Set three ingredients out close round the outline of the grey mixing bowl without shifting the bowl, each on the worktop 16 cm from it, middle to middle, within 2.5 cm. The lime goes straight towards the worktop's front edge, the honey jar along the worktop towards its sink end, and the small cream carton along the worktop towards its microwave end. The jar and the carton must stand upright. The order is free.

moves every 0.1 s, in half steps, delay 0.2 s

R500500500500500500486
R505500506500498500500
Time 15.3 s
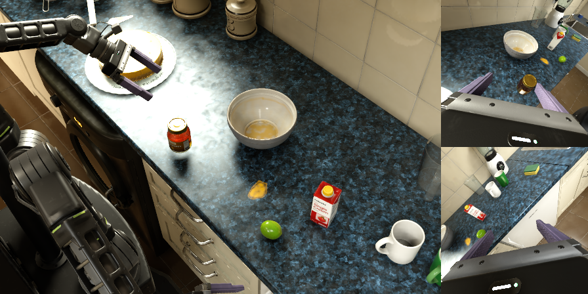C552 R499778349569566531517526405110e404702390 L436778523574566487489494401110e323710479

R513500518499494498500
R524502537498490497500
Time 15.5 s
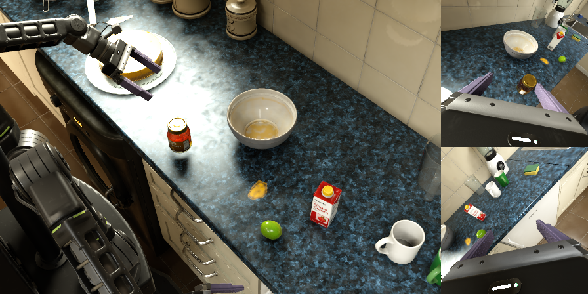C552 R499778350569565531518526405110e404702390 L436778523574566487489494401110e323710480

R535502556495484496500
R544502572494480495500
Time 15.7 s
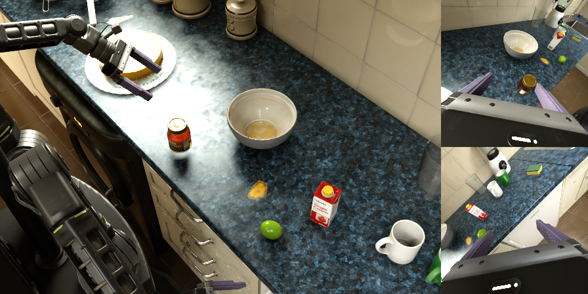C552 R502778354568565533522525406100e404702390 L436778523574566487489494401110e323710480

R551502581495476494500
R555502586494474495500
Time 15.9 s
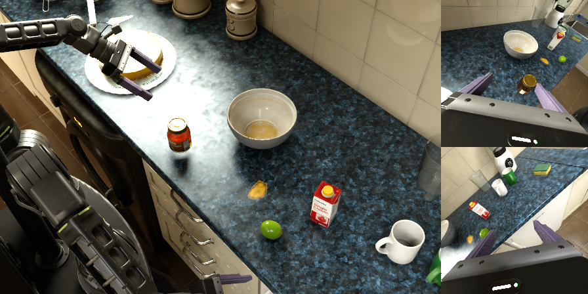C552 R507779362567565537530522407096e403702388 L436778524574566487489494401110e323710480

R556502588494474495500
R554504589495474494500
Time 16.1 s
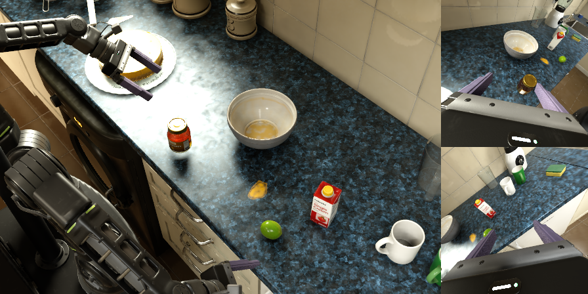C552 R513779371564565542539519410096e404702385 L436778524574566487489494401110e323710480

R554504589494474492500e536494472
R554504589494474492500
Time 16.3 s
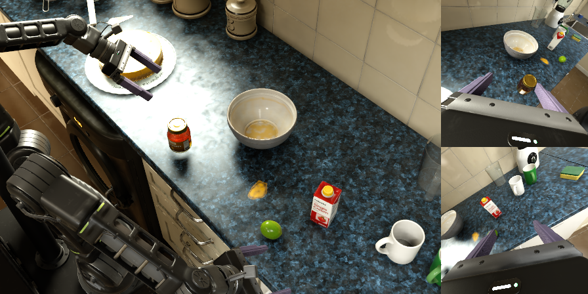C552 R519780381561564547548517414096e408701381 L436778524574566487489494401110e323710480

R555504586495476494500
R555506586495476494500
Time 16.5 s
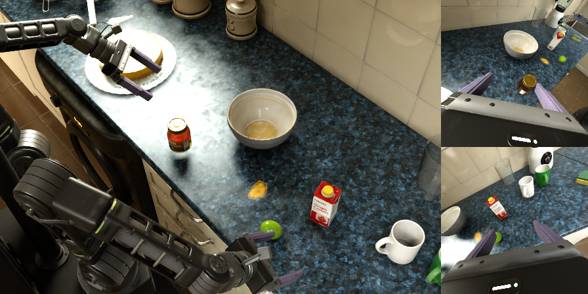C552 R525780391557564551557513419096e413700378 L436778524574566487489494401110e323710479

R555508586494474492500
R555508586493474493500
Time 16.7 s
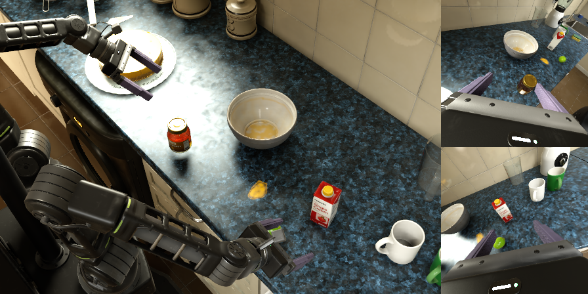C552 R531781401554564555565510425096e419700375 L436778524574566487489494401110e323710480

R555508586493474493500
R551508581495476494500
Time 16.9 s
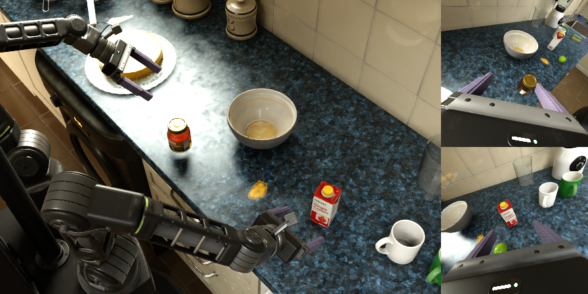C552 R537782411549565558573507432096e427701371 L436778524574566487489494401110e323710480

R545506573495480494500
R535504556496484495500
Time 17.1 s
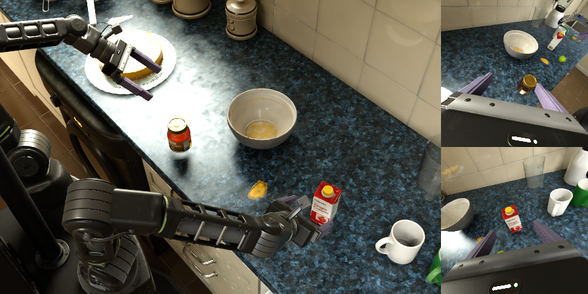C552 R543783420545565561579504439096e436703369 L436778524574566487489494401110e323710480

R524502537499488496500
R512500521500494497500
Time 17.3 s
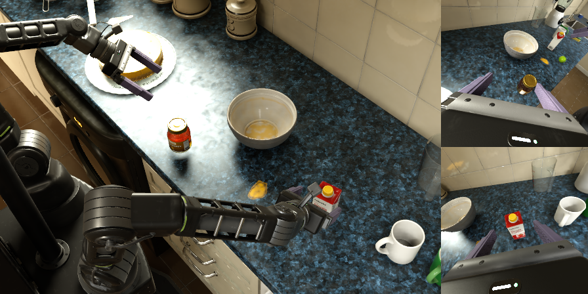C552 R547784427542565563583501444096e443705367 L436778524574566487489494401110e323710479

hold
hold
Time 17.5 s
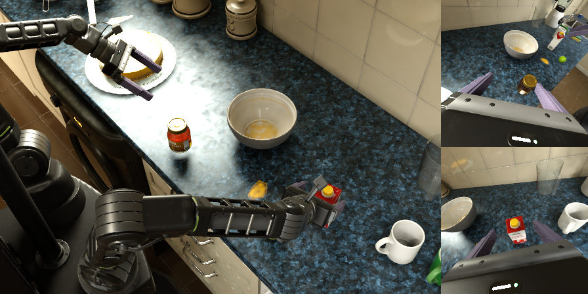C552 R548784430540565564585501447096e446706367 L436778524574566487489494401110e323710480

hold
hold
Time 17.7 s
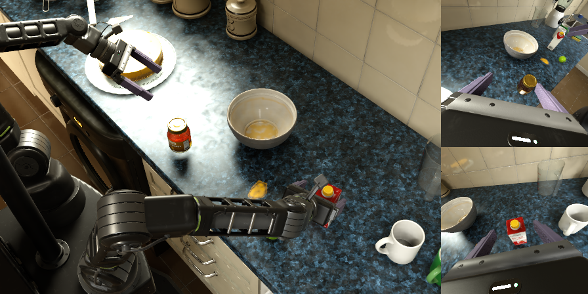C552 R548784430540565564584500447096e446706367 L436778524574566487489494401110e323710480

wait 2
R498498497
hold
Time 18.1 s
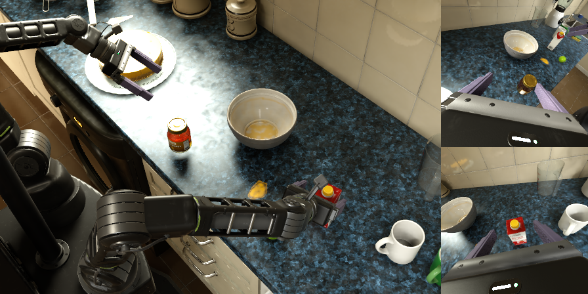C552 R548784430541565564584500446096e446706367 L436778524574566487489494401110e323710480

hold
R500500500
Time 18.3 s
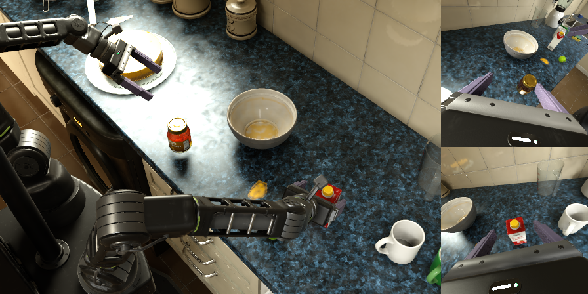C552 R548784430541565564584500446096e446706367 L436778524574566487489494401110e323710480

R502508506
R508520514499498498500
R513540525
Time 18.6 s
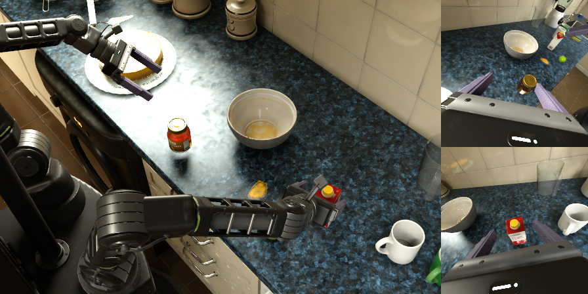C552 R549784430541565564584500446096e446706366 L436778524574566487489494401110e323710480

R519556533500498500500
R520558535500496500500
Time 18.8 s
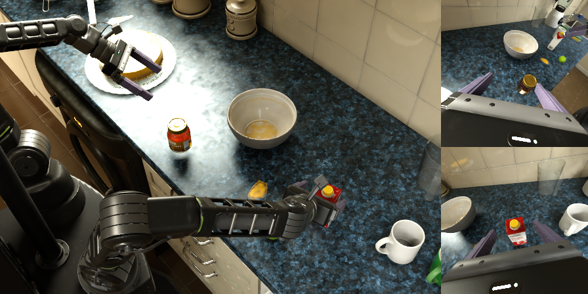C552 R550788432540565564585500447096e450708366 L436778524574566487489494401110e323710480

R518554532500498500460
R513538525499500498460
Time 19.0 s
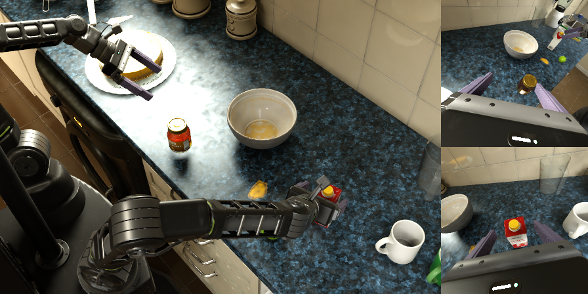C552 R552795436539565565585500448096e457711365 L436778524574566487489494401110e323710479

R508524514499500498460
R502510506
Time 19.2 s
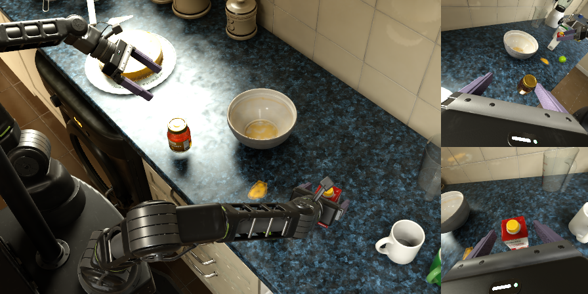C552 R554801439539565565586500449096e462714365 L436778524574566487489494401110e323710480

R498500501500500500460
R497498500500500500460
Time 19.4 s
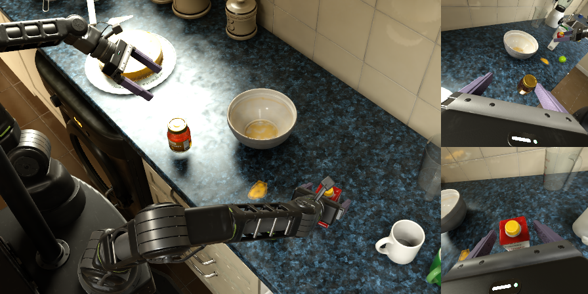C552 R555803441539566565586499449087e463715365 L436778524574566487489494401110e323710480

R497498500500500500460
R497498500500500500460
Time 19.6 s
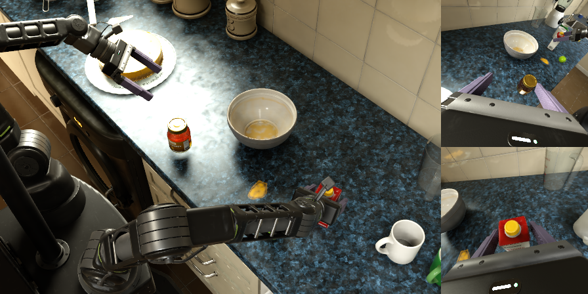C552 R555803441539566565586499449069e463715365 L436778524574566487489494401110e323710480

R497498500500500500460
R497498500500500500490
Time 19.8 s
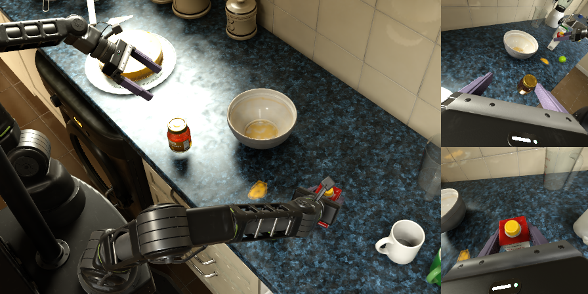C552 R555803441539566565586499449055e463715365 L436778524574566487489494401110e323710480

R497498500502500499490
R497498500502500499490
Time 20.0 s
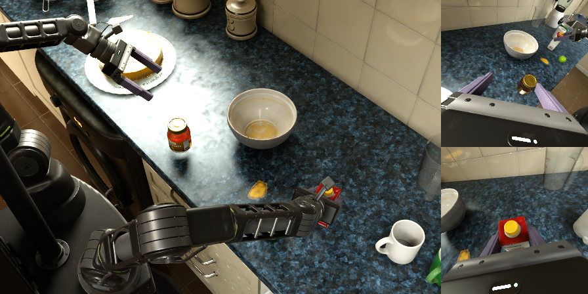C552 R555803441539566564586499449054e463715365 L436778524574566487489494401110e323710480

hold
hold
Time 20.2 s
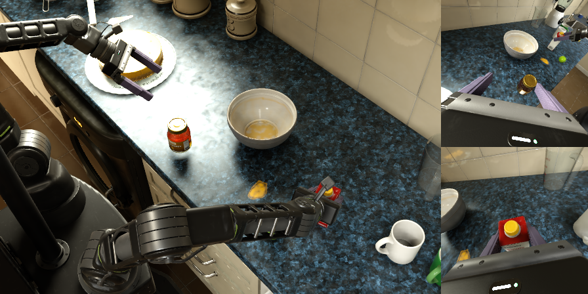C552 R555803441540565565586499449054e463715365 L436778524574566487489494401110e323710480

hold
hold
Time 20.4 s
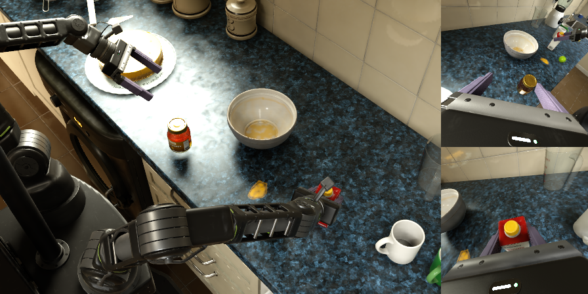C552 R555803441539565565586499449054e463715365 L436778524574566487489494401110e323710480

hold
R498498501
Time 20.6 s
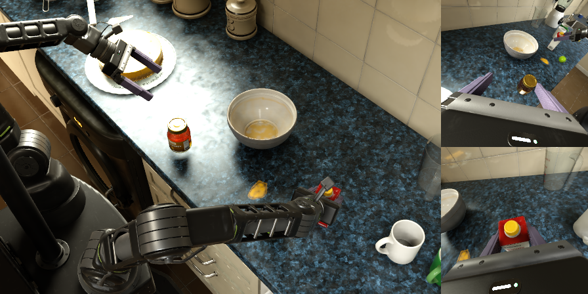C552 R555803441539565565586499449054e463715365 L436778524574566487489494401110e323710480

hold
hold
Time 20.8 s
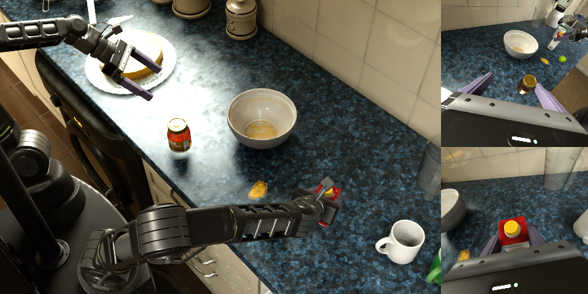C552 R555803441539565565586499449054e463715365 L436778524574566487489494401110e323710480

R498490501
R498478501
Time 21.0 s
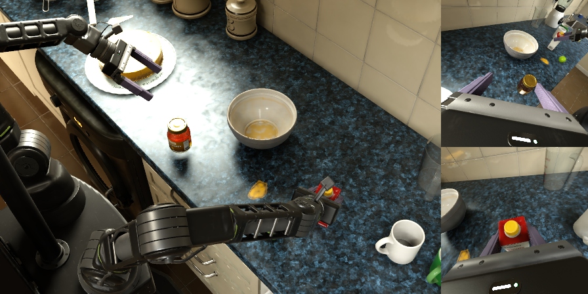C552 R555803441539565565586499449054e463715365 L436778524574566487489494401110e323710480

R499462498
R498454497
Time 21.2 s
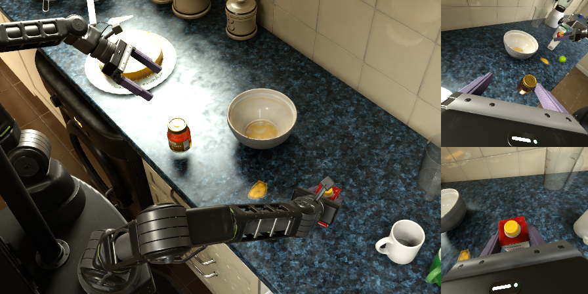C552 R555802441539565565586499449054e462714365 L436778524574566487489494401110e323710480

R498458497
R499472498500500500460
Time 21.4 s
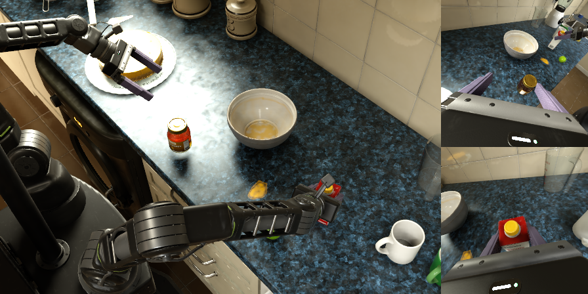C552 R555797441539565565586499449056e460712366 L436778524574566487489494401110e323710480

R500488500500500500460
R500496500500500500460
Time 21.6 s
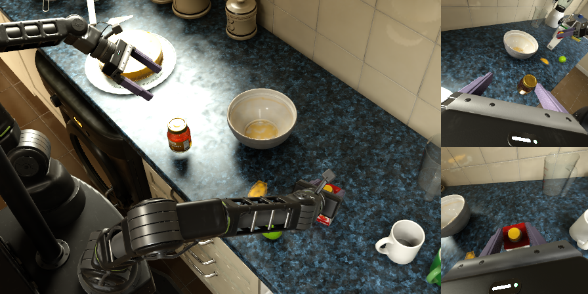C552 R555793441540565565586499448057e458712366 L436778524574566487489494401110e323710480

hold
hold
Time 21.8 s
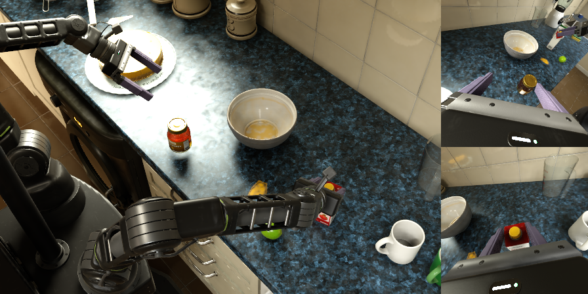C552 R555793441540565565586499448057e458712366 L436778524574566487489494401110e323710480

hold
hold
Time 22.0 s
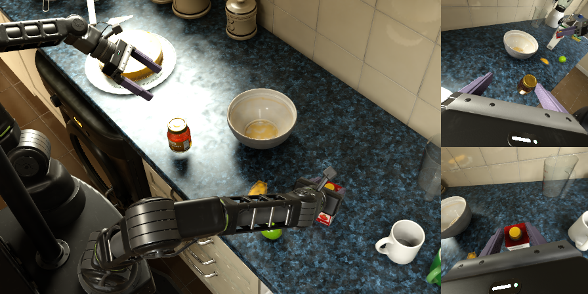C552 R555793441539565565586499449058e458712366 L436778524574566487489494401110e323710480

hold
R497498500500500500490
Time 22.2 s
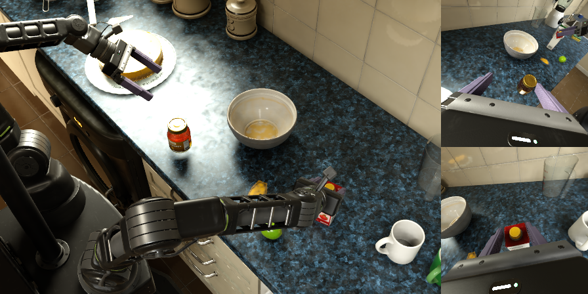C552 R555793441540565565586499449055e458712366 L436778524574566487489494401110e323710480

R497498500500500500540
R497498500500500500540
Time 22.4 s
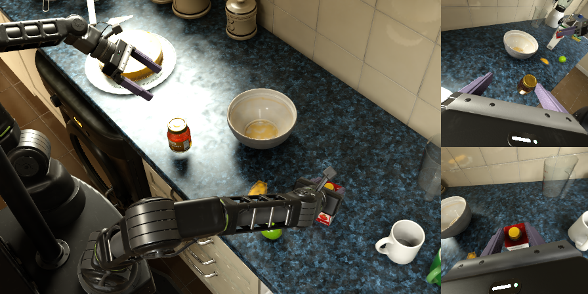C552 R555793441539565565586499449054e458712366 L436778524574566487489494401110e323710480

R499498498
hold
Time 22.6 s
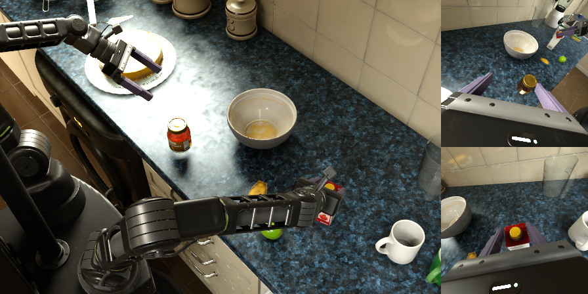C552 R555793441539565565586499449067e458712366 L436778524574566487489494401110e323710480

hold
hold
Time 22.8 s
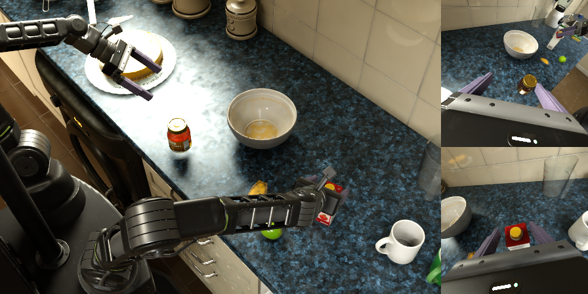C552 R555793441539565565586499449085e458712366 L436778524574566487489494401110e323710480

hold
hold
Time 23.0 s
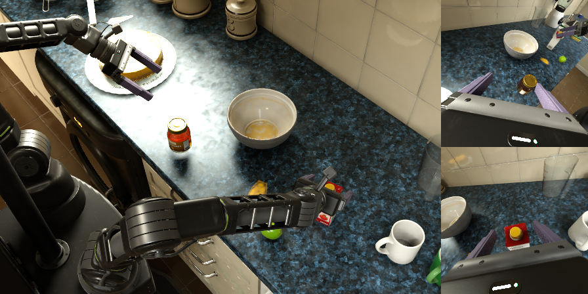C552 R555793441539565565586499449094e458712366 L436778524574566487489494401110e323710480

R496508495
R495520494501500502500
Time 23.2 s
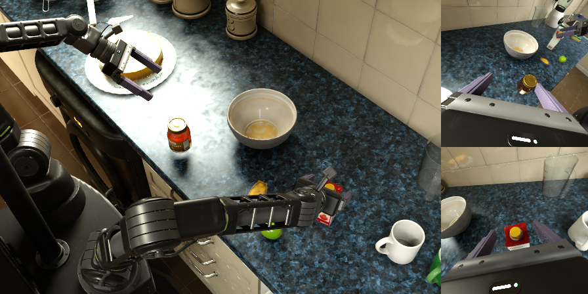C552 R555793441539565565586499449094e458712366 L436778524574566487489494401110e323710480

R499532498
R502540506500498500460
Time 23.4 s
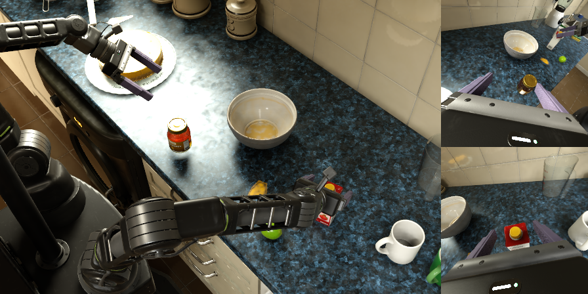C552 R555794440539565565586499449094e459712366 L436778524574566487489494401110e323710480

R504532509500498500460
R504520509500500500460e520516493
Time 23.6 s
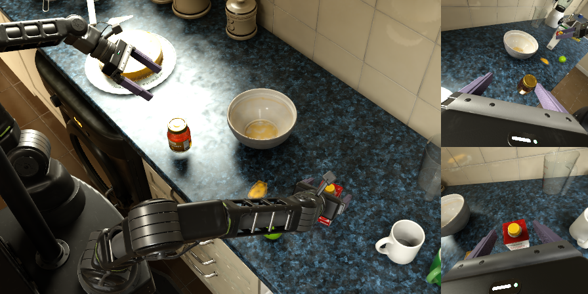C552 R555798441539565565586500449094e462714366 L436778524574566487489494401110e323710480

R502510506
R500502500
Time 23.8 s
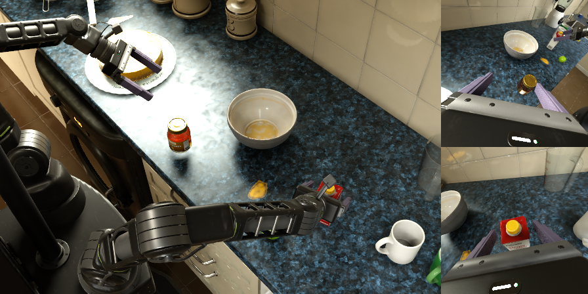C552 R556802442538565565586500449094e464716365 L436778524574566487489494401110e323710480

R497496500502500499460
R497498500500500500460
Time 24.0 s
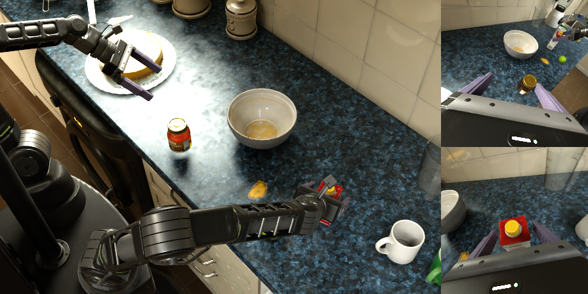C552 R556803442538565565586500449080e464716365 L436778524574566487489494401110e323710479

R499498498500500500460
R497498500500500500460
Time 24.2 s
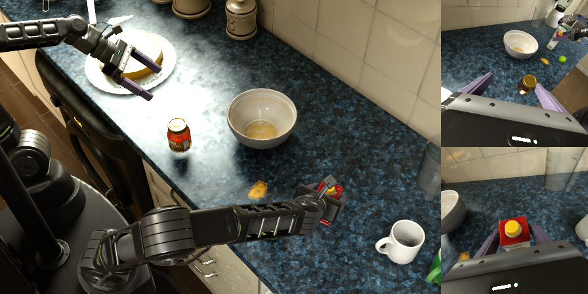C552 R556803442539565565586500449062e464716365 L436778524574566487489494401110e323710480

R497498500500500500490
R497498500500500500490
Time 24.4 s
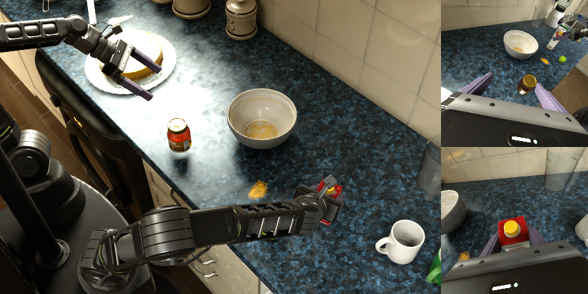C552 R556803442539565565586500449054e464716365 L436778524574566487489494401110e323710480

R497498500500500500490
R497498500500500500490
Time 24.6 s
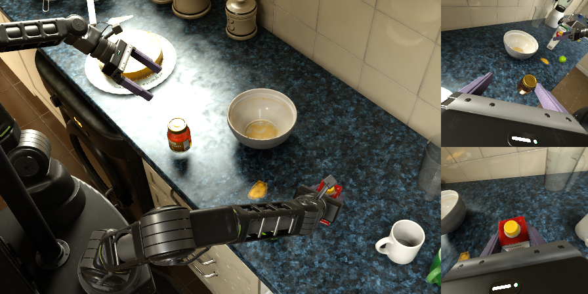C552 R556803442539565565586500449054e464716365 L436778524574566487489494401110e323710479

hold
hold
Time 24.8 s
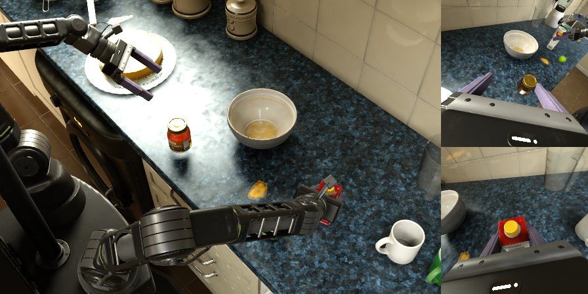C552 R556803442539565565586500449054e464716365 L436778524574566487489494401110e323710479

R497490500
R497478500
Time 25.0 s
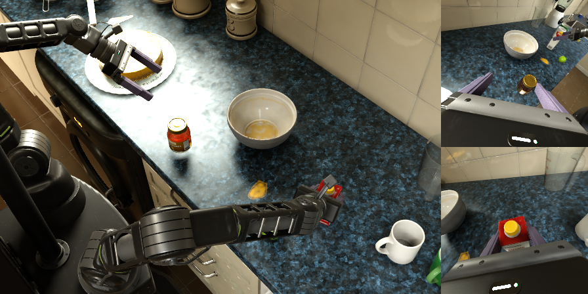C552 R556803442539565565586500449054e464716365 L436778524574566487489494401110e323710479

R499462498
R499454498
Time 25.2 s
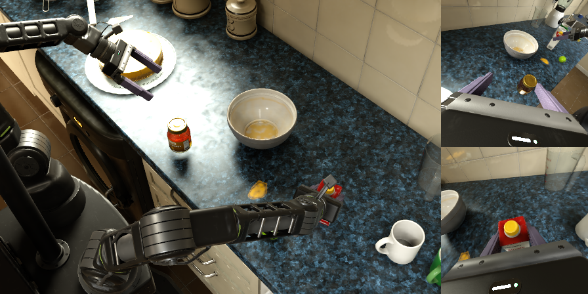C552 R556802442538565565586500449054e463715365 L436778524574566487489494401110e323710479

R499458498
R499470498
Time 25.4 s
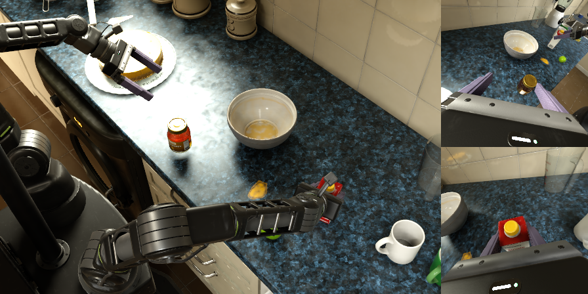C552 R556798442538565565586500449054e461714366 L436778524574566487489494401110e323710479

R497484500
hold
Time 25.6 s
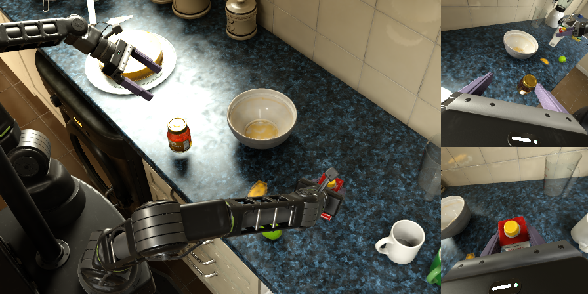C552 R556794442538565565586500449054e460713366 L436778524574566487489494401110e323710480

R499496498
hold
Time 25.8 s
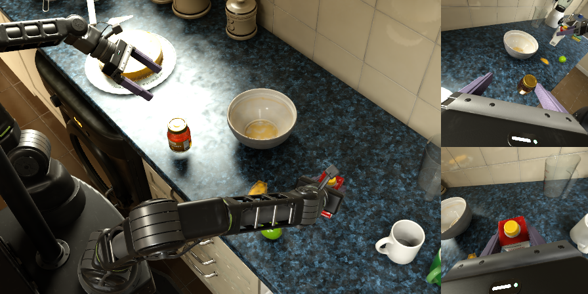C552 R556793442538565565586500449054e460713366 L436778524574566487489494401110e323710480

R497496500
R490488510502498499500
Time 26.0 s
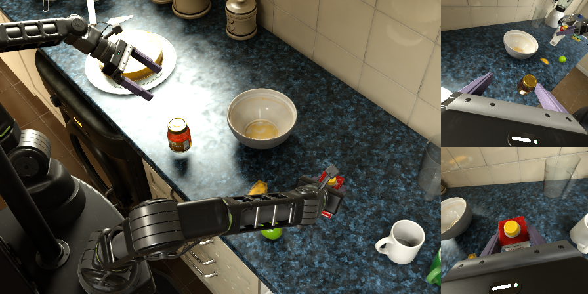C552 R556793442538565565586500449054e460713366 L436778524574566487489494401110e323710480

R479480522502496499500
R466468539500494500500
